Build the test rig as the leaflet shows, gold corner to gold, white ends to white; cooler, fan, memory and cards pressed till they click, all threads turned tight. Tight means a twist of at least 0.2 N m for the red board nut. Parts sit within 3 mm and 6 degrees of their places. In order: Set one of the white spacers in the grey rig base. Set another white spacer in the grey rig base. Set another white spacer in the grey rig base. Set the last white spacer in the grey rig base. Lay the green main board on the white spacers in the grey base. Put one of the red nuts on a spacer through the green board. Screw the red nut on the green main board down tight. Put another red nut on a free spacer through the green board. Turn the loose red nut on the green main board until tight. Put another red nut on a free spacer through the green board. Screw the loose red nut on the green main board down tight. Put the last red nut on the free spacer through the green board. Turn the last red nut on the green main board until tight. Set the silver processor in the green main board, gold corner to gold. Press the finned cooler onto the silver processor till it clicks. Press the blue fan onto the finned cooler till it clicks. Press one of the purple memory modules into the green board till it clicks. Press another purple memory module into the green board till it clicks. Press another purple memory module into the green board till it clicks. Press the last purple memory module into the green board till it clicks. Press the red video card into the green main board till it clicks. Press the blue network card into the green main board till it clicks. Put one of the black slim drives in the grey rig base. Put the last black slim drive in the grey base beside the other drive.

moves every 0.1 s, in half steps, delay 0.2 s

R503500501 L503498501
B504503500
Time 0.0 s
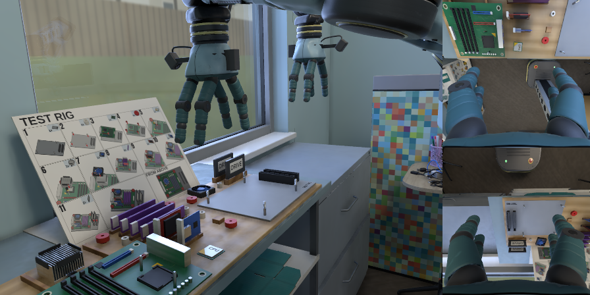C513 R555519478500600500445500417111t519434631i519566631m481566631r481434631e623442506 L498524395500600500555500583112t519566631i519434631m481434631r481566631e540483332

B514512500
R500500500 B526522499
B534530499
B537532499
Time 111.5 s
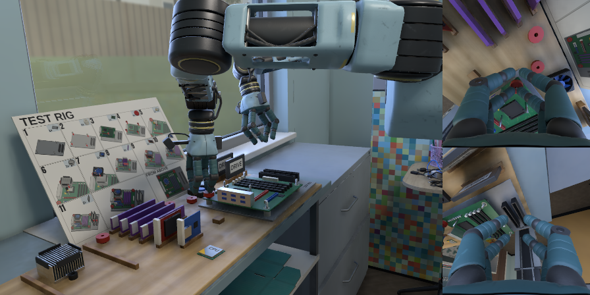C513 R529552510521593469583500556023t519480631i519519631m481519631r481481631e593488530 L485570455494600498464500593009t518513631i519488631m481490629r481509629e496489385

L501510517500630500500m500494502r500507502
L506510519501642502500m500493503r500508503
L510510520501646502500m500492503r500508503
L514510518501646502500m500491504r500509504
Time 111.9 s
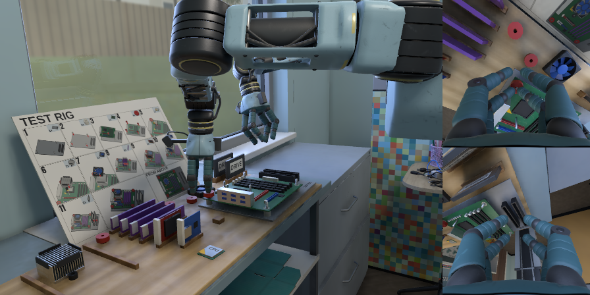C513 R529552510521593469583500556023t519480631i519519631m481519631r481481631e593488530 L485570458494600502532500595011t518514631i519487631m481490629r481510629e496489385

L517510515501646502500m500491504r500510504
L519510509503646501500m500490504
L522510506502648499500m500490504r500510504e500508500
L519512503502630499500m500490504r500506502
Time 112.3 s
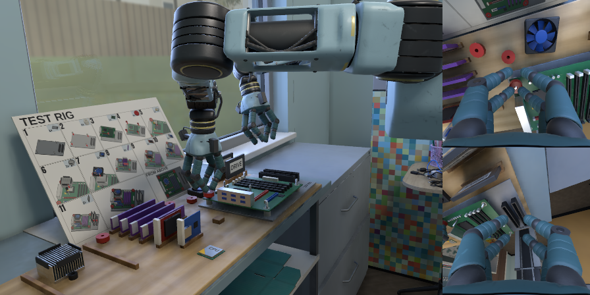C513 R529552510521593469583500556023t519480631i519519631m481519631r481481631e593488530 L487570461497600505587500550011t518514631i519487631m481489630r481512631e496491385

L512510502502588499500m500489504r500498499
L505510502502546499500m500488504r500495498
L503510501
Lm500487505
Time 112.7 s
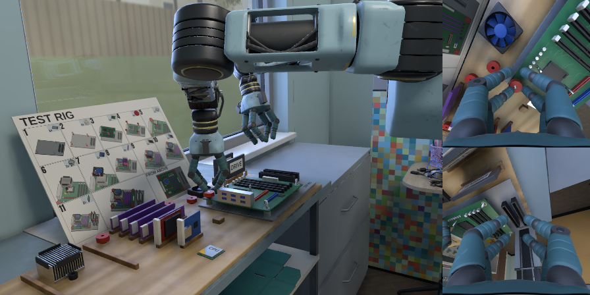C513 R529552510521593469583500556023t519480631i519519631m481519631r481481631e593488530 L490570461500600506600500495011t518514631i519487631m481489630r481516632e496491385

Lm500486505
Lt500502501i500498500m500484505r500501500
L500504500m500483505
L500498500502500499500i500498500m500482505
L493496499502466499500t500501500m500481505
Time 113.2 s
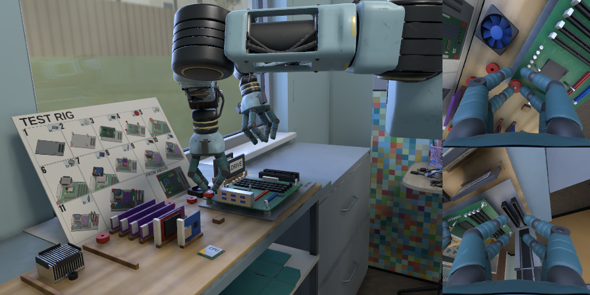C513 R529552510521593469583500556023t519480631i519519631m481519631r481481631e593488530 L490570461500600506600500494012t518515631i519486631m481489630r481514631e496491385

L488498496503420501500m500490502
L484496494503384501500m500506498
L485496491503366501500m500511497
L486498486500358500500m500510497
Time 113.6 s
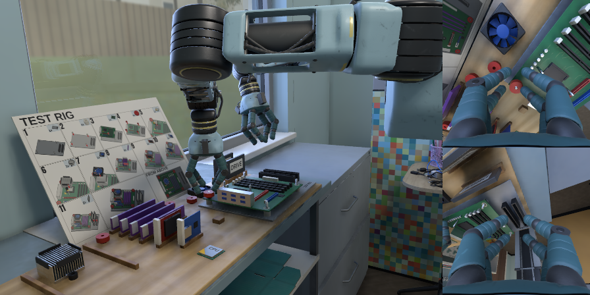C513 R528552510521593469583500556023t519480631i519519631m481519631r481481631e593488530 L488569461498600506596500528015t518516631i519485631m481474634r481515631e496491385

L487500484500356500500t500498500i500502500m500508498r500498500e502490504
L490500480500356500500t500495498i500508497m500510496r500492497e502488504
L493500479500356500500t500498500i500502500m500503500r500498500e502488504
L500498478500356500500m500501500
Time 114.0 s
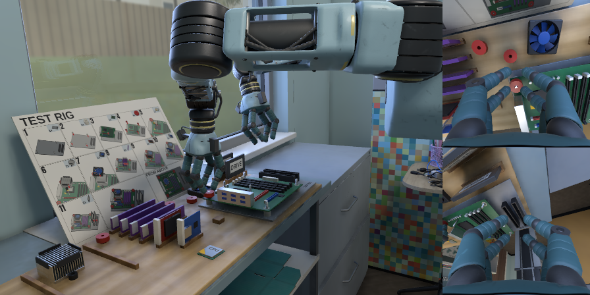C513 R528552510521593469583500556023t519480631i519519631m481519631r481481631e593488530 L485569459495600504555500584014t518515631i519485631m481484632r481515631e496489385

L504500479498358501500
L504504483498392501500
L502512490i500499500r500502500
L500512500500510500500
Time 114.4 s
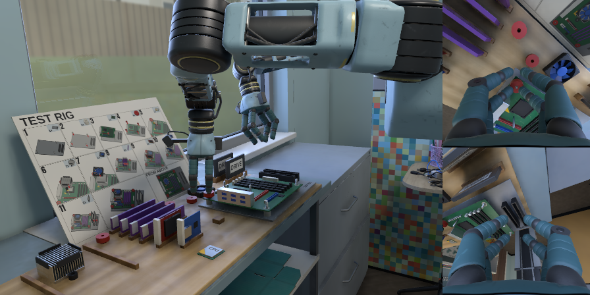C513 R528552510521593469583500556023t519480631i519519631m481519631r481481631e593488530 L485569456494600499477500597010t518514631i519487631m481487631r481512631e496488385

L497512508500574500500r500503501
L499510513500616500500r500504502
L502510516499636503500r500505502
L506510519499644503500e501508508
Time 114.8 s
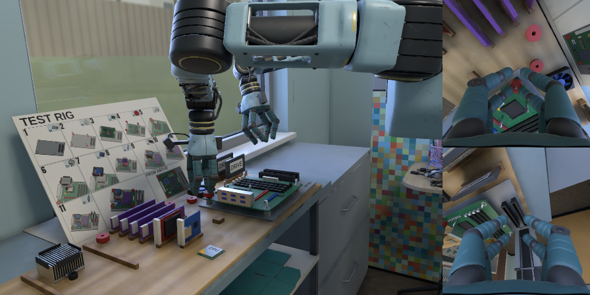C513 R529552510521593469583500556023t519480631i519519631m481519631r481481631e593488530 L485570456494600500484499599011t518514631i519487631m481487631r481511629e496489385

L510510518499648503500r500506503
L515510515501648502500m500499500
L518510512500648500500m500499501
L521510509500648500500r500507504
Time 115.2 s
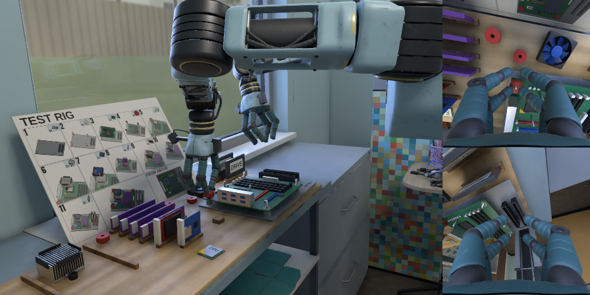C513 R529552510521593469583500556023t519480631i519519631m481519631r481481631e593488530 L486570459495600504559500580011t518514631i519487631m481487631r481511629e496490385

L521510504500644500500m500499501r500508504
L518510501503610501500r500509504
L511510500503566501500
Lr500510504
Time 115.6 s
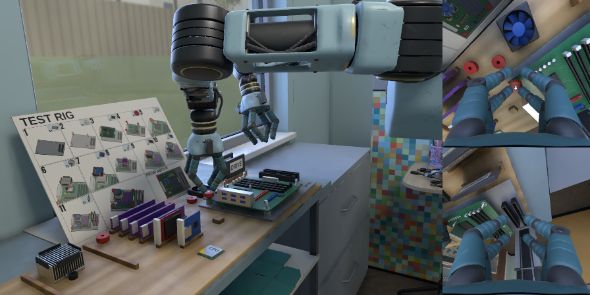C513 R529552510521593469583500556023t519480631i519519631m481519631r481481631e593488530 L489570461500600506599500512011t518514631i519487631m481487631r481511630e496492385

Lr500511505
Lm500499500
Lr500512505
L501508497t500502500i500498500m500498500r500515504
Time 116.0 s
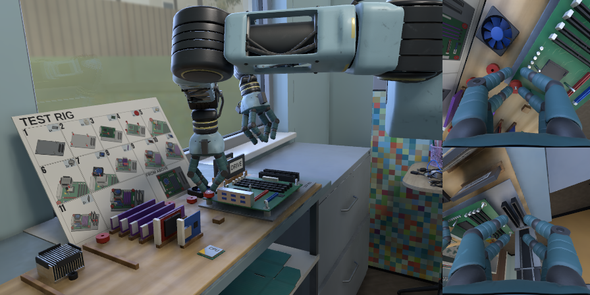C513 R529552510521593469583500556023t519480631i519519631m481519631r481481631e593488530 L490570461500600506600500493011t518514631i519487631m481486631r481511630e496492385

L501502497r500516504
L498498496502484499500r500516504
L494496496502442499500r500511503e500492500
L487494495500400500500m500499500r500496498
L484496492500372500500r500492497
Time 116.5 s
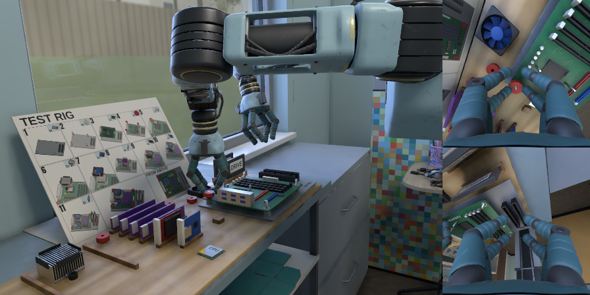C513 R528552510521593469583500556023t519480631i519519631m481519631r481481631e593488530 L489570461501600507600499498014t518516631i519485631m481485631r481524634e496492384

L483498490501360502500r500491497
L486500486501356502500e502490504
L489500483500356500500t500497499i500503499m500503499r500495498e502486506
L494500481500356500500t500491496i500513495m500514495r500486495e501492508
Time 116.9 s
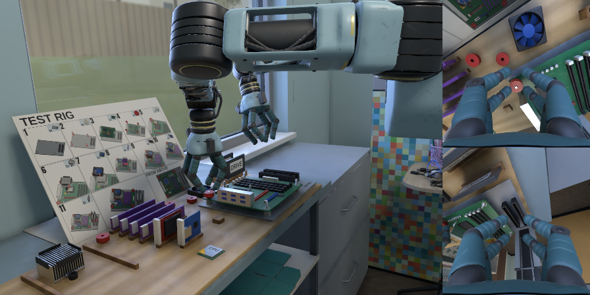C513 R528552510521593469583500556023t519480631i519519631m481519631r481481631e593488530 L486569460496600506577499563015t518516631i519485631m481484631r481517632e496490384

L498498479498356501500t500496498i500505498m500505498r500494498e502490506
L502500478498356501500t500490496i500515493m500516493r500484493
L502502480498372501500t500504502i500494502m500494502r500505502
L503508486500414500500i500493503r500506503
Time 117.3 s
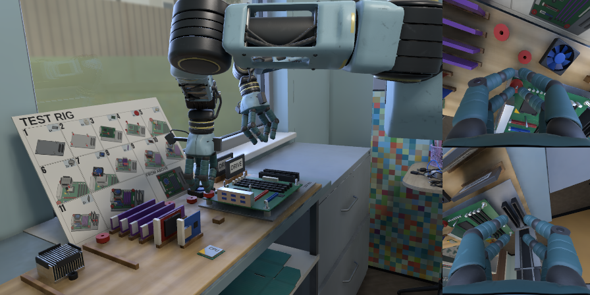C513 R528552510521593469583500556023t519480631i519519631m481519631r481481631e593488530 L485569457493600501506500600001t518510629i519492628m481492629r481508629e496488385

L502510495500474500500i500492504m500493503
L500510506500544500500m500495502r500505502
L499510513500598500500r500506503
L501510517500632500500m500494503r500507503
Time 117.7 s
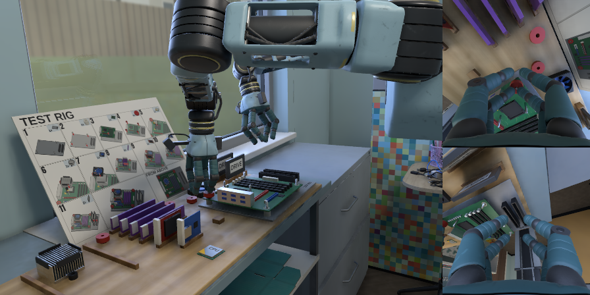C513 R529552510521593469583500556023t519480631i519519631m481519631r481481631e593488530 L485570455494600498465500594009t518513631i519487631m481491629r481509629e496488385

L504510520501644502500m500493503
L508510518501648502500r500508503e500508506
L513510516501650502500m500492504r500509504
L516510513501650502500m500491504r500510504
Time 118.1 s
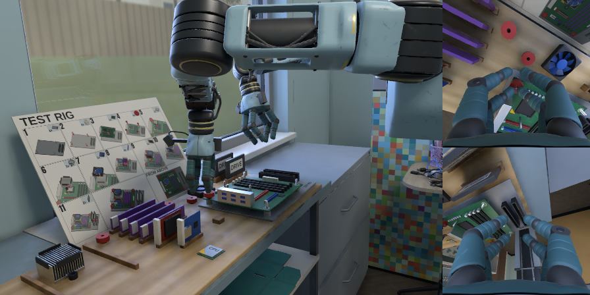C513 R529552510521593469583500556023t519480631i519519631m481519631r481481631e593488530 L485570458494600502533500594011t518513631i519486631m481490629r481509629e496490385

L520510511501650502500m500490504r500511504
L520510507503650501500m500490504
L519512503503632501500m500489504r500511504
L512512502502590499500m500489504r500506502
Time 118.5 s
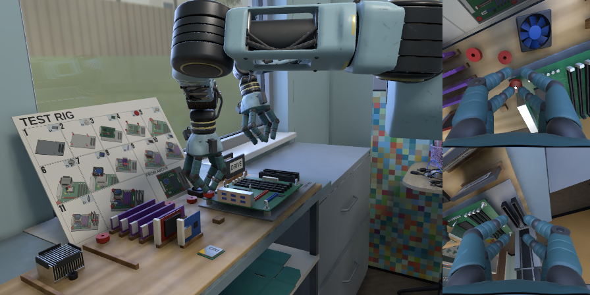C513 R529552510521593469583500556023t519480631i519519631m481519631r481481631e593488530 L488570461498600506592500538011t518513631i519486631m481490630r481511630e496491385

Lm500488504r500497499
Lr500494498
Lm500487504
Lm500486505
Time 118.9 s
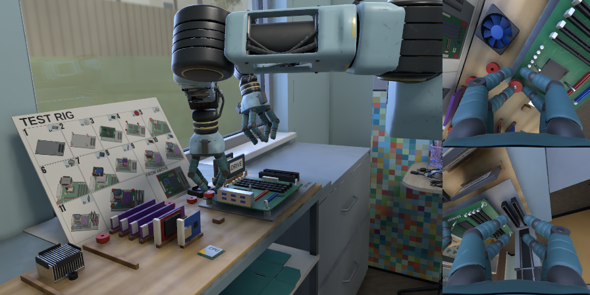C513 R529552510521593469583500556023t519480631i519519631m481519631r481481631e593488530 L490570461500600506600500491011t518513631i519486631m481490630r481518633e496492385

Lr500498499
L502508499t500502501i500498500m500483505r500501500
L500502500m500482505r500501500
L497498499504488498500t500502500m500481504
L491498499502446499500m500481504
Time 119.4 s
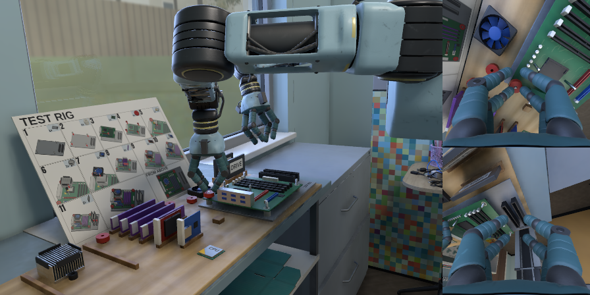C513 R529552510521593469583500556023t519480631i519519631m481519631r481481631e593488530 L490570461501600506600500490013t518515631i519485631m481488631r481515631e496492385

L486496497503402501500m500499500e501488502
L485496491501372502500m500509498e502484504
L485496489501360502500m500512497
L486498486500356500500
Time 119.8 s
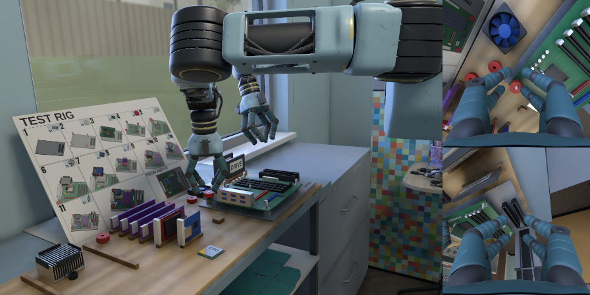C513 R528552510521593469583500556023t519480631i519519631m481519631r481481631e593488530 L488570461499600506597500524015t518516631i519485631m481473634r481515632e496490385

L487498484500354500500t500499500i500503499m500507498r500496499
L492500480500354500500t500491497i500514494m500516494r500485494
L495500478500354500500t500497499i500505498m500506498r500494498
L502500478500354500500t500500501i500499501m500500501r500502501e502490504
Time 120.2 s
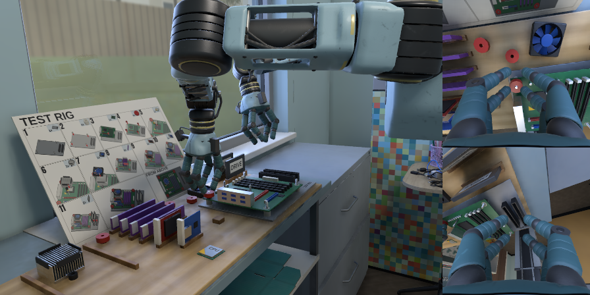C513 R528552510521593469583500556023t519480631i519519631m481519631r481481631e593488530 L485569458494600503539500592010t518514631i519488630m481487631r481512631e496489385

L502502480500366500500t500503502
L503508486498408501500m500496502
L502512495498466501500r500503501
L500512504498538501500r500504501
